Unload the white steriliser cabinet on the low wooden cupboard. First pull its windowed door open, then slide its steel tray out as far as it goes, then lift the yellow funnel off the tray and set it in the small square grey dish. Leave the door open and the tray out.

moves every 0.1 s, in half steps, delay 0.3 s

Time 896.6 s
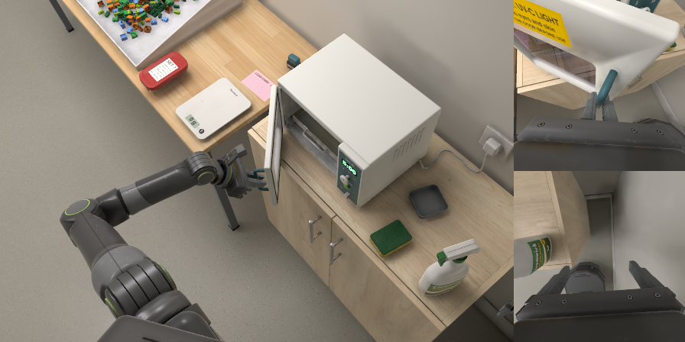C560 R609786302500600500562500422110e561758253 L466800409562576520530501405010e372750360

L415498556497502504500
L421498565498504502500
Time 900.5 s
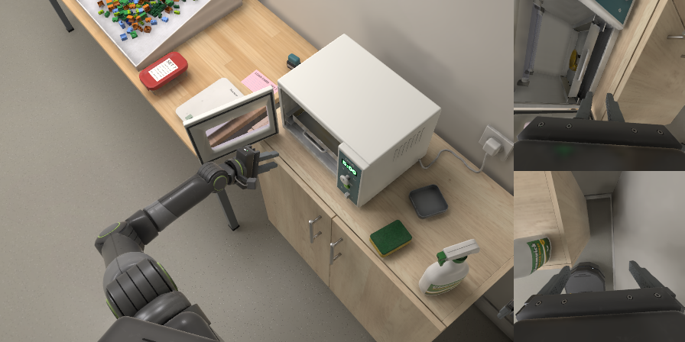C560 R609786302500600500562500422110e561758253 L484808433571546553477587456025e392772353

L556504528515500505500
L536510524507500504500
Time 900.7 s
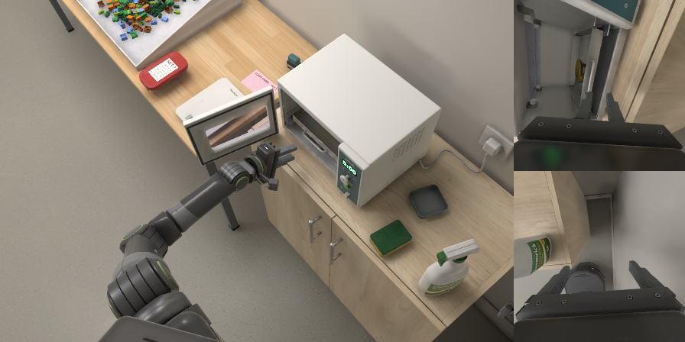C560 R609786302500600500562500422110e561758253 L495807437570542557471590468025e404777354

L519508516
L511504506500500500475
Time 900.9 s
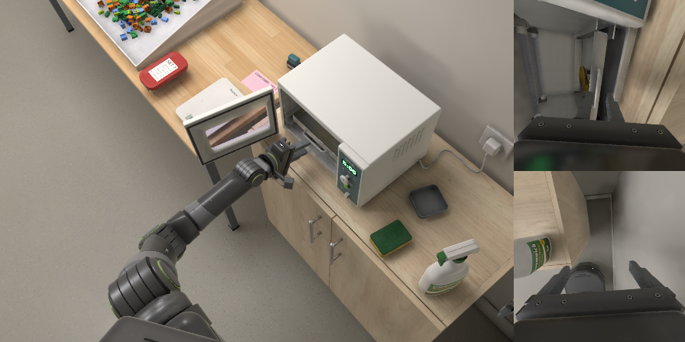C560 R609786302500600500562500422110e561758253 L502807441569540560469592474025e412778356

L506500501
hold
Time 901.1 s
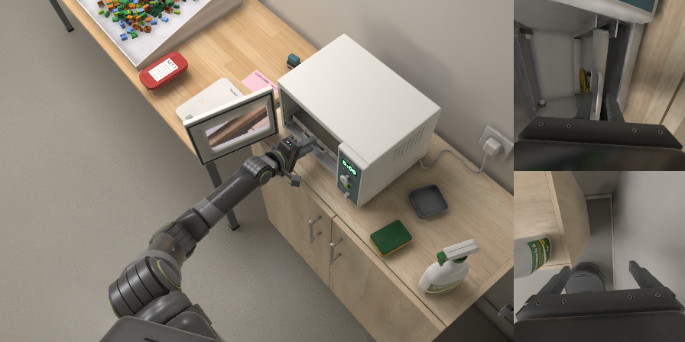C560 R609786302500600500562500422110e561758253 L504809443569540560468592475025e416778357

L498500498
hold
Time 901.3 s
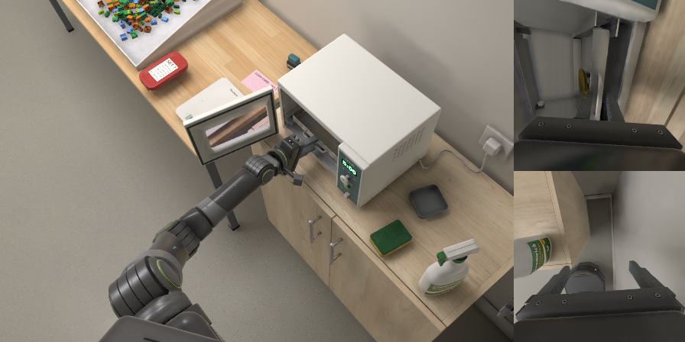C560 R609786302500600500562500422110e561758253 L505809444569540560469592475022e417778357

hold
hold
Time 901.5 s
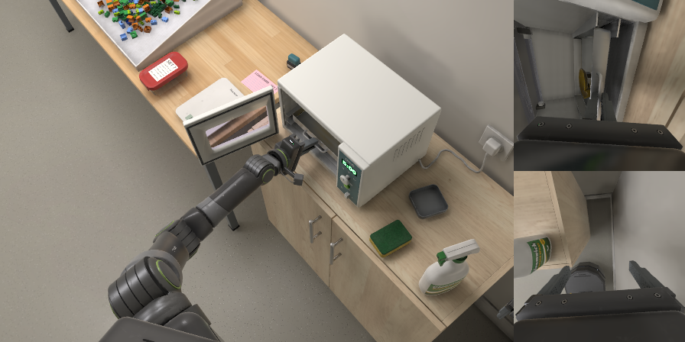C560 R609786302500600500562500422110e561758253 L505809444569540560469592475006e418778357

hold
L488500489
L474498478
L455498462
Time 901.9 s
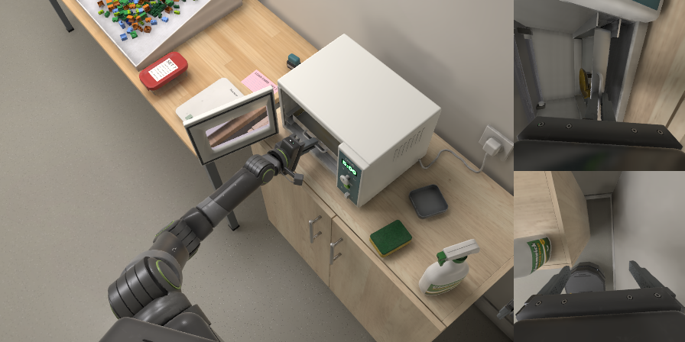C560 R609786302500600500562500422110e561758253 L505809444569540560469592475005e418778357

L437498450
L426498442
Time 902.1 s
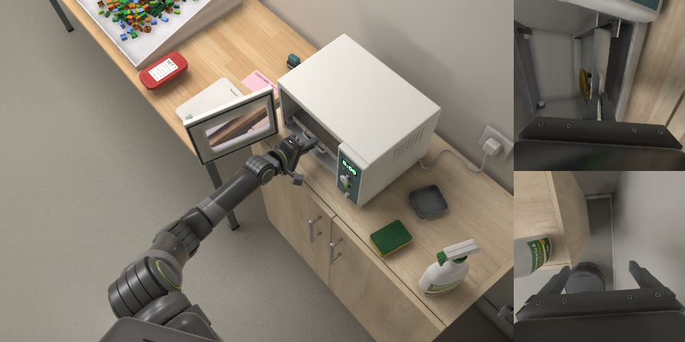C560 R609786302500600500562500422110e561758253 L504809443569540560469592475005e414778356

L425498440
L428498442
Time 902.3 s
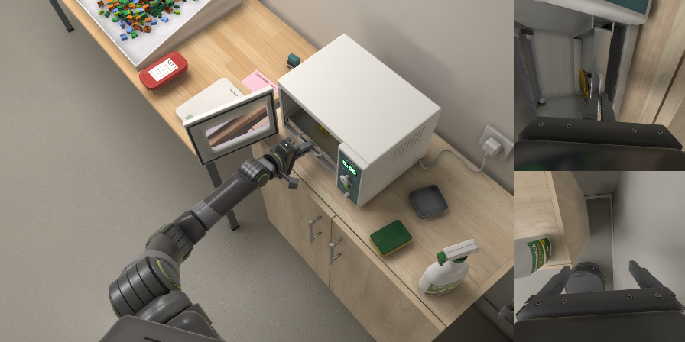C560 R609786302500600500562500422110e561758253 L499809438569540560469592475005e406779352

R500500498 L431498447
L444498456
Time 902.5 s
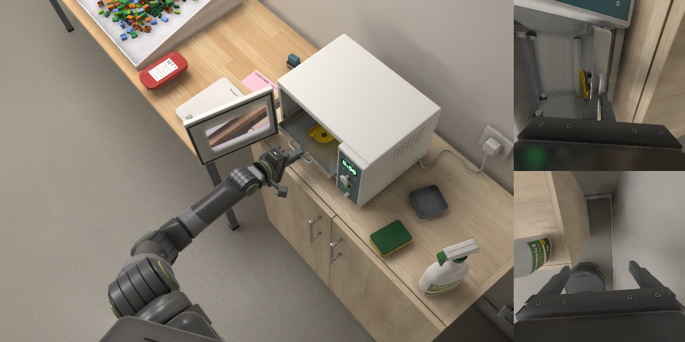C560 R609786302500600500562500422110e561758253 L491809432569540560469592475005e397778348

L456498464
R498498498 L470498477
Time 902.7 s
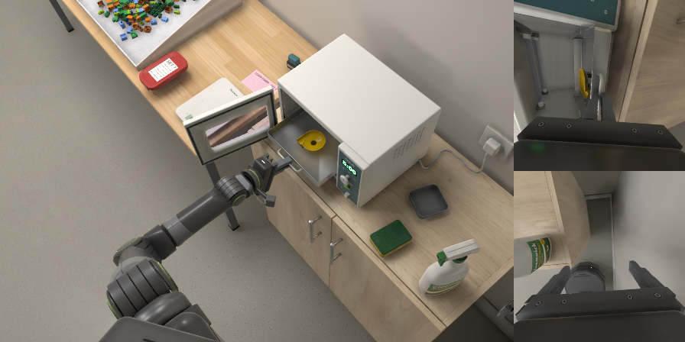C560 R609786302500600500562500422110e561758253 L485809427569540560469592475005e392777346

L482498486
hold
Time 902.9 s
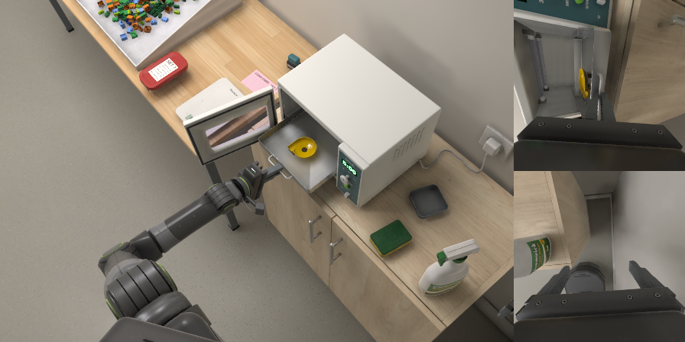C560 R609786302500600500562500422110e561758253 L479809422569540560469592475005e385775342

hold
hold
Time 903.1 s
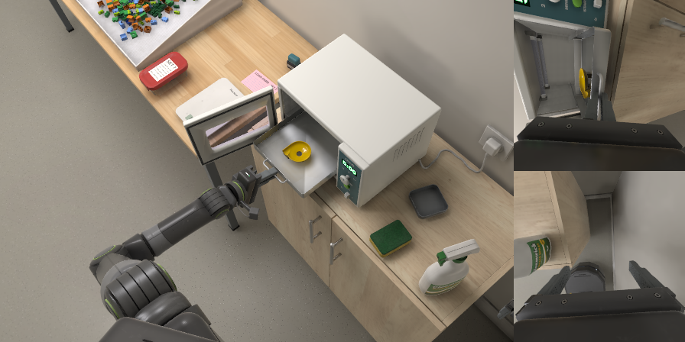C560 R609786302500600500562500422110e561758253 L476808420569540560469592475006e382774341

L497496495500500500500
hold
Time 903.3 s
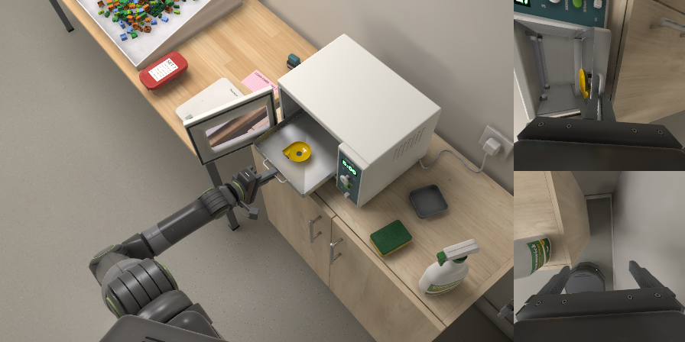C560 R609787302500600500562500422110e561758253 L476808420569540560469592475006e381774341

hold
hold
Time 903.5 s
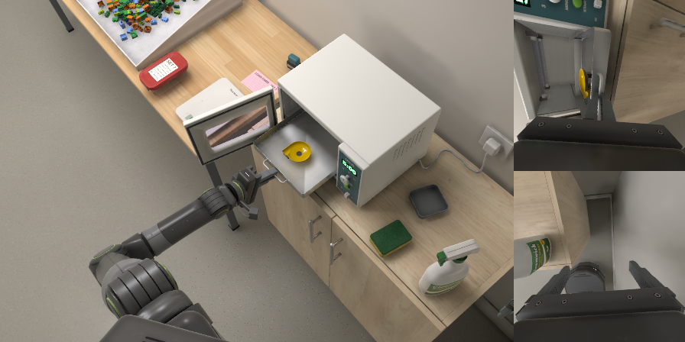C560 R609786302500600500562500422110e561758253 L476808420569540560469592476005e382774341

L499496496
hold
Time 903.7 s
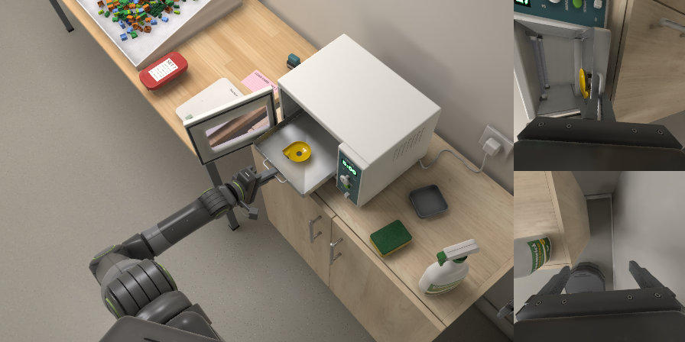C560 R609786302500600500562500422110e561758253 L476808420569540560469592475005e382774341

hold
hold
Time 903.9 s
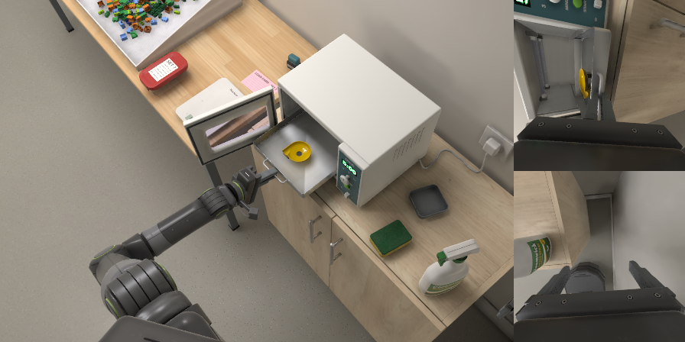C560 R609786302500600500562500422110e561758253 L476808420569540560469592475005e382774341

L501496496
hold
hold
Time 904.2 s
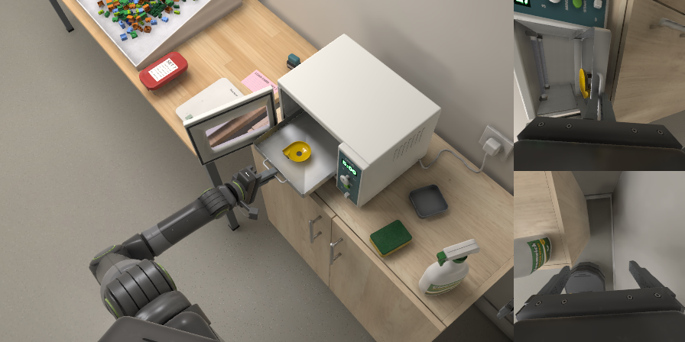C560 R609786302500600500562500422110e561758253 L476808420569540560469592475005e382774341

hold
L501496496500500500520
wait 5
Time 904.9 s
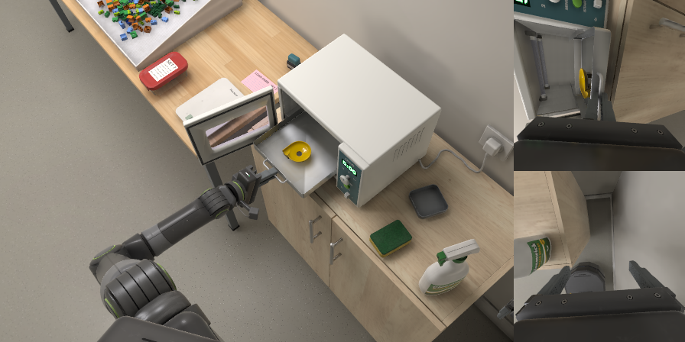C560 R609786302500600500562500422110e562758253 L476808420569540560469592475005e382774341

hold
L489496494
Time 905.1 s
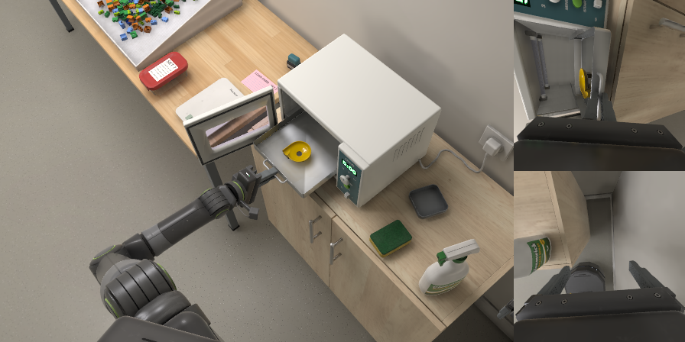C560 R609786302500600500562500422110e562758253 L476808420569540560469592475021e382774341

L480490488496498499500
L484476491487492495500
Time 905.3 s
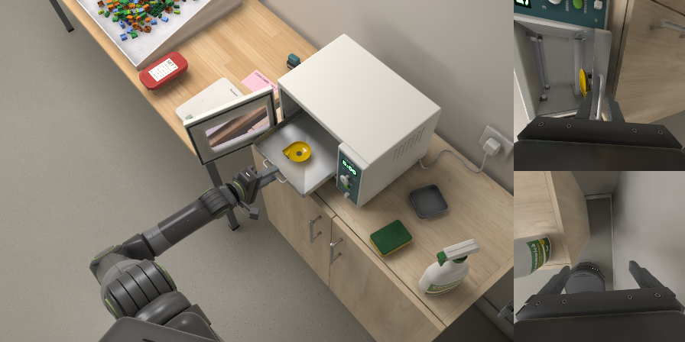C560 R609786302500600500562500422110e562758253 L476808420569540560469592475025e382774341

L495462497480486490500
L507448506468480485500
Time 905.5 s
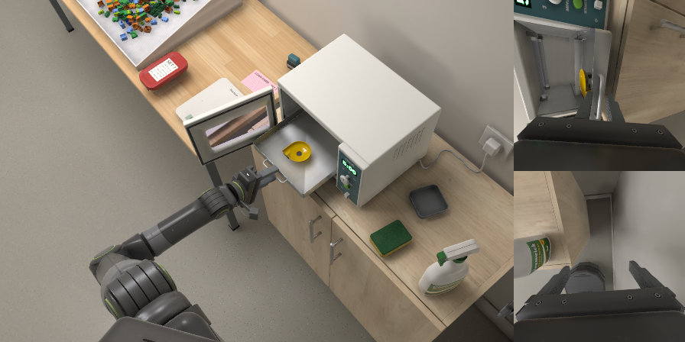C560 R609786302500600500562500422110e561758253 L476808420569540560469592475025e381774341

L518440514459476481500
L522440521455474479500
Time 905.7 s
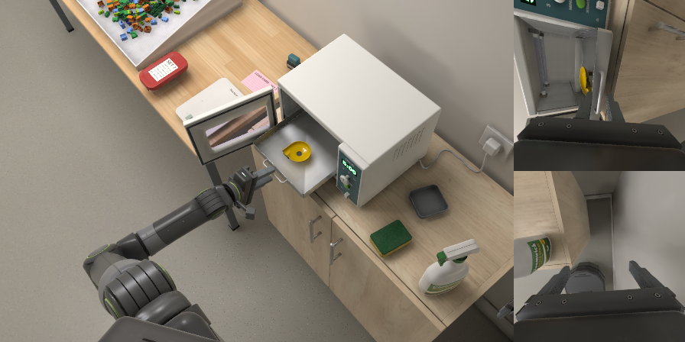C560 R609786302500600500562500422110e561758253 L473805419568542560473591468025e378770342

L524448521453472478540
L529464520451470478540
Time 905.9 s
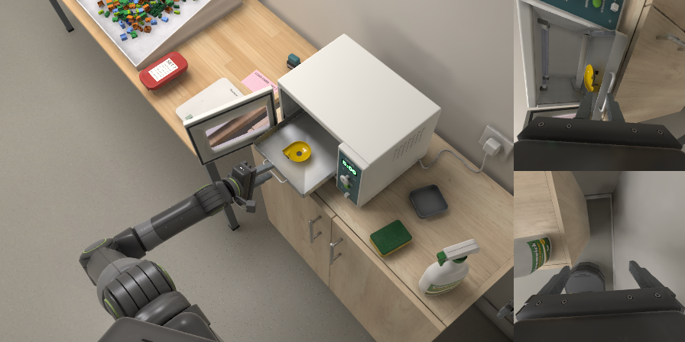C560 R609786302500600500562500422110e561758253 L475799420566546560482587454025e378767348

L530482521452470476540
L532498521454472476540
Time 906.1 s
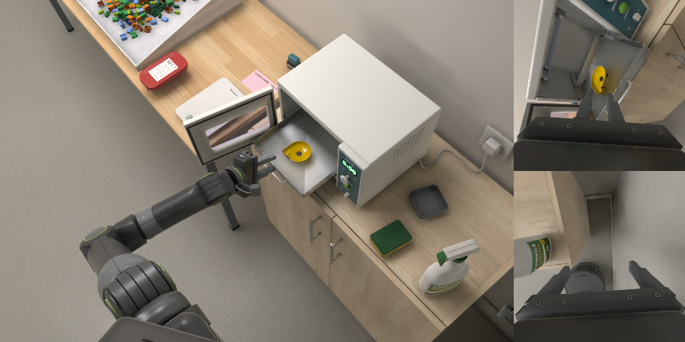C560 R609786302500600500562500422110e561758253 L477793423564551558494578438025e380763355

L534508521454472476540
L534512521454470476540
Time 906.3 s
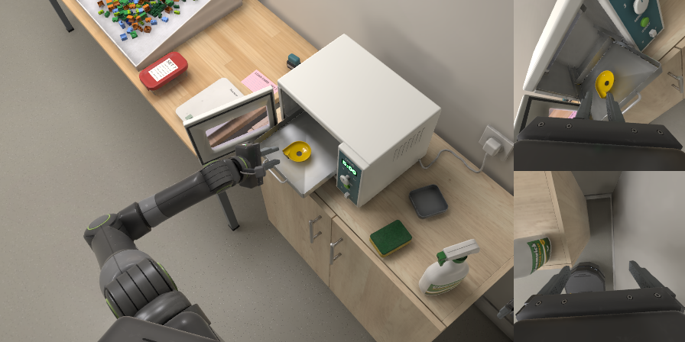C560 R609786302500600500562500422110e561758253 L480790425562555556505568427025e382763357

L535514519456470477540
L531512517460474477529
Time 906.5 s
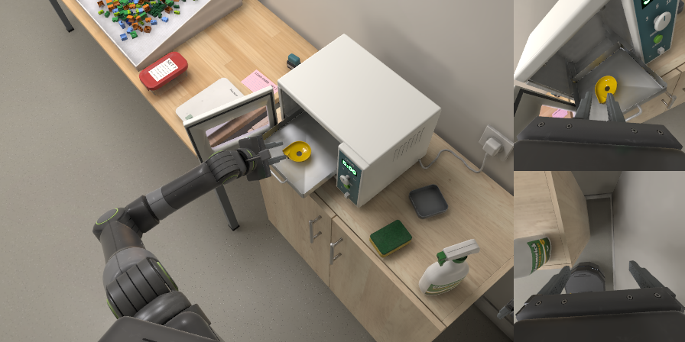C560 R609786302500600500562500422110e561758253 L483790428561559553520553418034e387764360

L528508514463478480500
L520506510474484487500
